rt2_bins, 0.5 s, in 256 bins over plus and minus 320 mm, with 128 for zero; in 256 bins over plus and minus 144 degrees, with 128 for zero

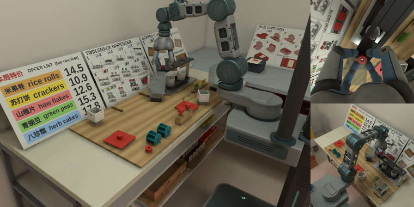R 599 -4 168, 0 0 -100, -98 22 0, 36, tips 0 -28 157, 28 0 157, 0 27 157, -27 0 157. Base. Camera -133 1082 607, 52 -72 -45, -81 -59 2

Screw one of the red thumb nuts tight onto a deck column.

0 128 128 128 128 128 105 217 128 130 128 126 128 128 128 126 128 132 128 128 128 128 128
